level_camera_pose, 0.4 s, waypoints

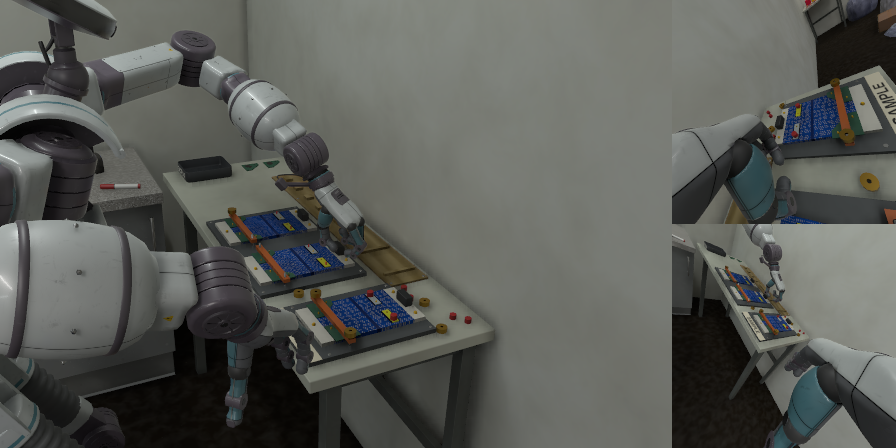R -88 629 791, 0 100 0, 51 0 86, 119, tips 21 -14 152, 30 130 154, 6 130 155. L 30 751 1444, 2 100 8, -83 -3 55, 10, tips 24 -37 133, 26 -79 135, 8 -54 93. Base. Camera 824, 1 42 91, 100 -2 0
R478657448500600500551500586119t500500500i500500500m500500500 L508688611502600508417497555010t500500500i500500500m500500500 B500500500

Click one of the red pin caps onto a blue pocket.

L542690592505600504431501572010i500499500m500499500
